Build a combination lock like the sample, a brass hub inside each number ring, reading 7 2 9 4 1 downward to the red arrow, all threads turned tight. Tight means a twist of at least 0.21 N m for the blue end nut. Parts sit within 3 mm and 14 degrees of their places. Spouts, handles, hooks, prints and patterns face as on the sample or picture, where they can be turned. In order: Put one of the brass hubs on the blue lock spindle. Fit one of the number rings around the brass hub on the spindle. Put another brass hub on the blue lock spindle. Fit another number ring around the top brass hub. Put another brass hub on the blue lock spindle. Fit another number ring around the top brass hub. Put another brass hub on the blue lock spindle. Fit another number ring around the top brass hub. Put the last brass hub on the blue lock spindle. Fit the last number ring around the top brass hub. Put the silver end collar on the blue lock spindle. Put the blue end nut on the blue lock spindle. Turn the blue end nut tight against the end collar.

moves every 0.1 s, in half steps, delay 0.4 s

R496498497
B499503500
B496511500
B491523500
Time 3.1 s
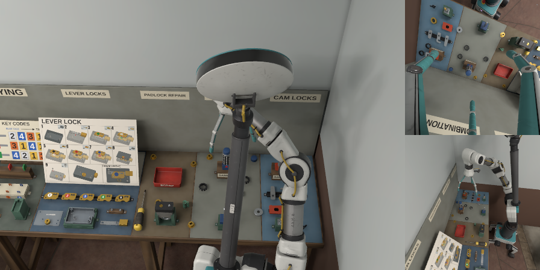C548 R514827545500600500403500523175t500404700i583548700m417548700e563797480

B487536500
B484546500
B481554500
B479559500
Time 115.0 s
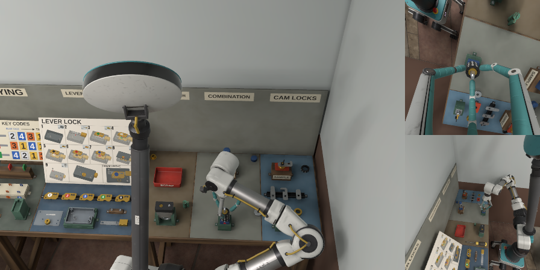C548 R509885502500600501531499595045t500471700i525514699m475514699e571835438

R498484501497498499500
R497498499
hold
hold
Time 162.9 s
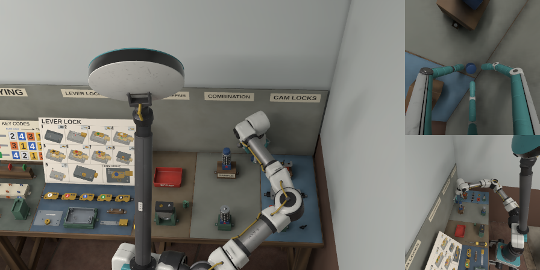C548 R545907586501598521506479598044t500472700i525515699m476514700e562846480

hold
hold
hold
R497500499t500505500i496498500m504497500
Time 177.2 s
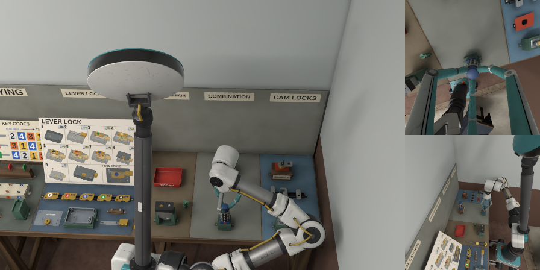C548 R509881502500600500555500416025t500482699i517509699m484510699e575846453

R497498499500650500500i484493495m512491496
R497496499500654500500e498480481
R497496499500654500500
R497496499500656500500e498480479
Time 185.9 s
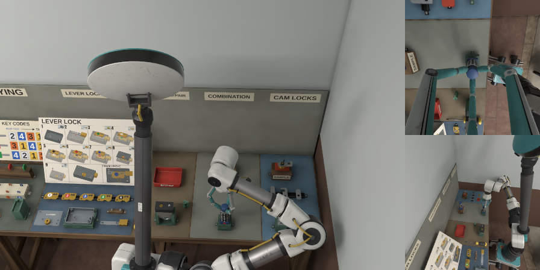C548 R509882502500600500421500439025t500481699i517509699m484510699e575840448

R497498499500656500500
R497498499500656500500e501496488
R499498498500656500500
R499498498500656500500e503506496
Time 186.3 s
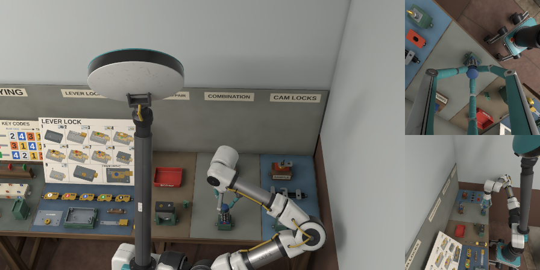C548 R509882502500600500402500518025t500481699i516509699m484510699e574836445

R497498499500656500500
R497498499500656500500e504508498
R497496499500656500500
R497498499500656500500e504508498
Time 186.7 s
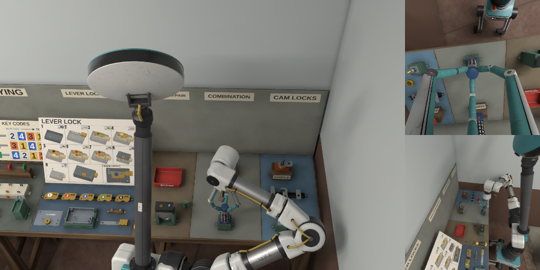C548 R509882502500600500448500585025t500481699i516509699m484510699e574834443

R497498499500654500500i484494495m512490496e504510500
R499498498500654500500
R499498498500656500500e504512500
R498498496500644500500
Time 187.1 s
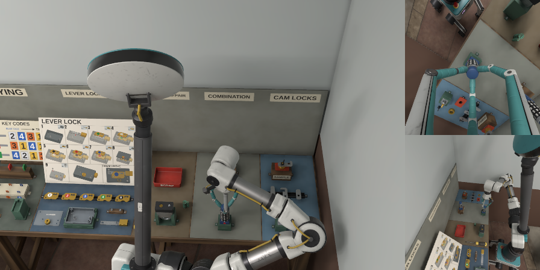C548 R509882502499600500529500596025t500481699i516509699m484509699e574834443

R496498497500624500500
R496496497500590500500
R496498497500554500500
hold
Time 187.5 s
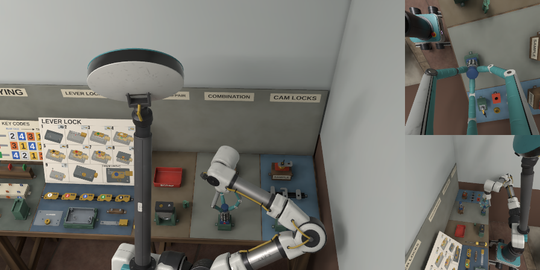C548 R509882502499600500585500553025t500481699i516509699m483509699e574835443

R497498499500510500500
hold
hold
hold
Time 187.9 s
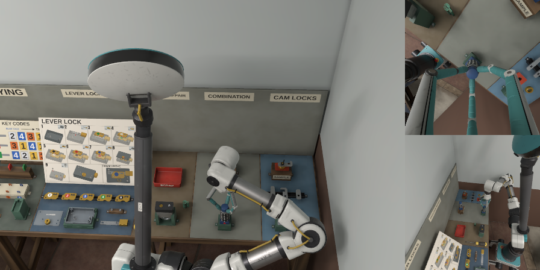C548 R509882502499600500600501508025t500481699i516509699m483509699e574834442

R496498497500494500500t500505499i493497498m507496498
R496498497500484500500t500501500i500500501m501500500
R496498497500458500500t500499500i501500500m499500500
R499498498500430500500t500498500i501501500m499500500
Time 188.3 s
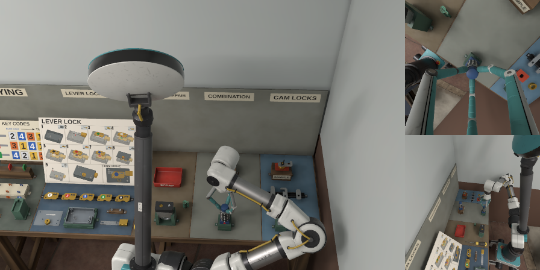C548 R509882502499600500600501505025t500481699i516509699m483509699e574834443

R499498498500394500500t500498500i501501499m498501500e506518508
R497498499500368500500t500497500i502501500m498502500
R497496499502350499500t500499500i503501500m497502500
R497498499500344500500t500499500
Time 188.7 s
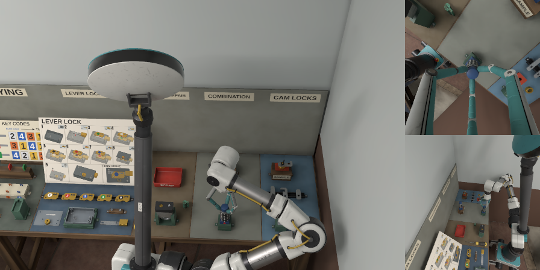C548 R508882502499600500597501523029t500479699i518511700m481509700e574835443

R497498499500340500500m499501500
R497498499500340500500t500499501e506528517
R497496499500338500500
R497496499500338500500t500499500
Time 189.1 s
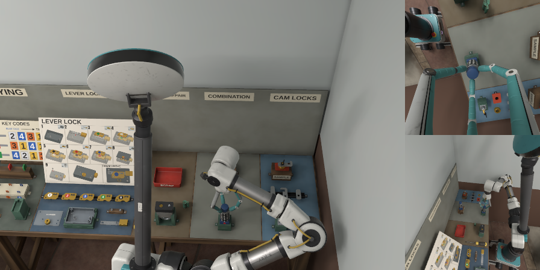C548 R509882502499600500547501588035t500477699i520512700m478512700e575838446

R497498499500338500500
R497498499500338500500e504528518
R496498497500340500500e503514505
R496498497502340499500
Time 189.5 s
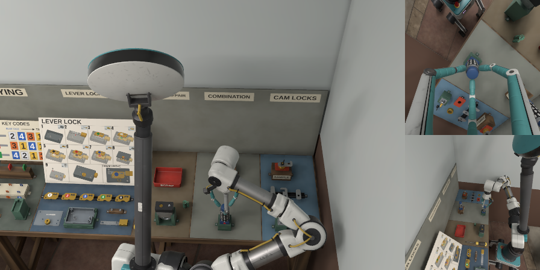C548 R509882502500600500463500593036t500476700i521512700m478512700e575842449

R496498497500338500500e501502497
R497498499500338500500e504508498
R496496497500338500500e503500492
R496498497502338499500e503506496
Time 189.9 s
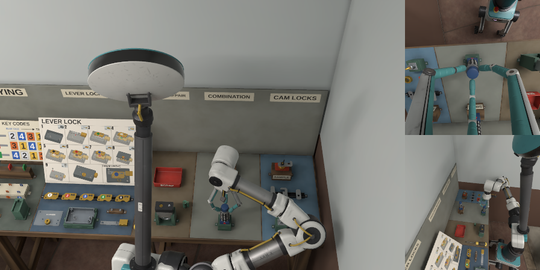C548 R509882502500600500405500532036t500476699i521512700m478512700e575845452

R497498499502338499500e503506496
R499498498500338500500e503506496
R499496498500338500500e504508498
R498496496500338500500e504506494
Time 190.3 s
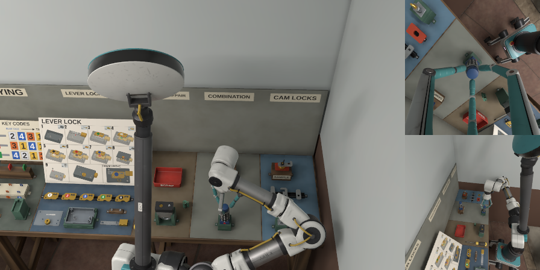C548 R508882502500600500410500457036t500476699i521512700m478512700e575844452

R497498499500340500500
R497500499500342500500e504518505
R497498499500362500500
R496496497502388499500
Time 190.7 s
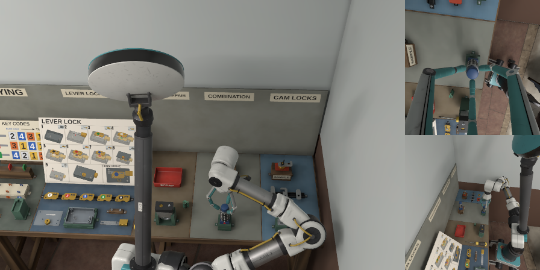C548 R509882502500600500485500401036t500476699i521512700m478512700e575845452

R496496497502428499500
hold
R497498499500484500500
hold
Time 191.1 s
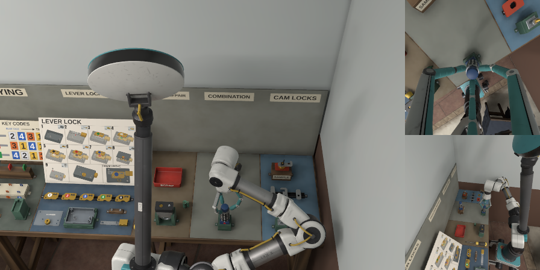C548 R509882502500600500554500416036t500476699i521512700m478512700e576847453

hold
hold
Rt500502500i497498500m503499500
Rt500505500i495497500m505497500
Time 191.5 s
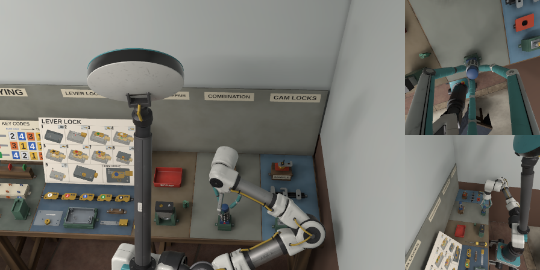C548 R509882502500600500563500423036t500476699i521512700m478512700e576848454

Ri495497500m505497500
Rt500504500i495497500m505497500
Rt500501500i497499499m503499499
Rt500505498i492496497m508496497
Rt500509497i487493495m513493495
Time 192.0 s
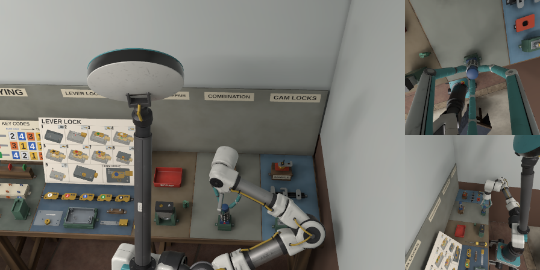C548 R509882502500600500563500423028t500480700i517510700m482510700e576848454

Rt500511496i485491494m515491494
R497496499500502500500t500510497
R497496499500516500500i485492495m514491495
R497496499500536500500
R497496499500568500500e501490484
R497496499500600500500
R496496497500626500500
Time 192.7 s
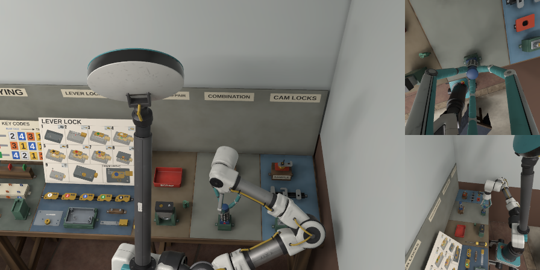C548 R509882502500600500562500422025t500481699i516509699m484510699e576848454

R496498497500642500500e502484477
R497498499500650500500
R497496499502654499500e500478473
R497496499500654500500
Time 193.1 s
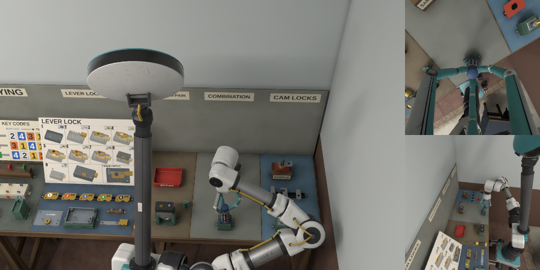C548 R509882502500600500512500401025t500481699i516509700m484510699e576845452

R497496499500656500500
R497496499500656500500e498478477
R497498499500656500500
R497496499499656498500
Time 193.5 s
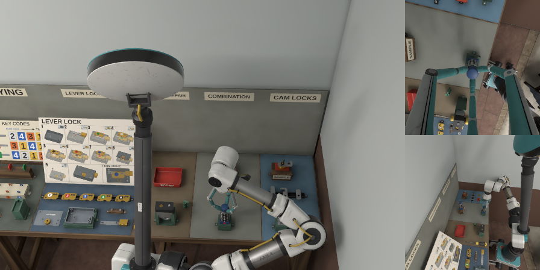C548 R509882502500600500436500423025t500481699i516509700m484510699e575841449

R497498499500656500500e497482479
R497498499500656500500
R497496499500656500500
R499496498500656500500e500498491
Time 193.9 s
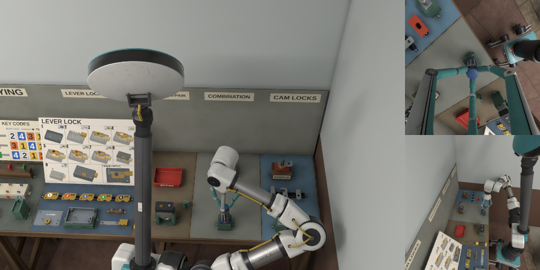C548 R509882502500600500401500486025t500481699i516509700m484510699e574838446

R499496498500656500500i484493494m513490495
R497498499500656500500e503508501
R497498499500656500500
R497498499500654500500e504510500
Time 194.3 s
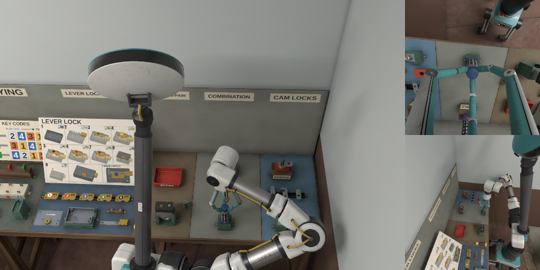C548 R509882502500600500431500572025t500481699i516509700m484509699e574835444

R499496498500654500500
R499496498500656500500e504508498
R498496496500656500500
R496498497500656500500e504508498
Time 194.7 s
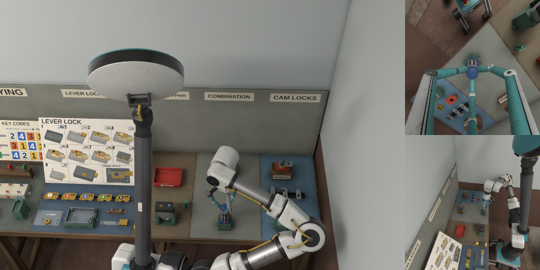C548 R508882502499600500497500600025t500481699i516509699m483509699e574835443

R496498497500652500500e504510500
R497498499500634500500
R497496499500610500500
R496496497500572500500i486492495m514492495
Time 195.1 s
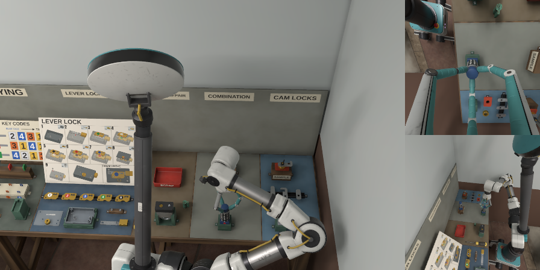C548 R509882502499600500572500569025t500481699i516509699m483509699e574835443

hold
R496496497500516500500
hold
hold
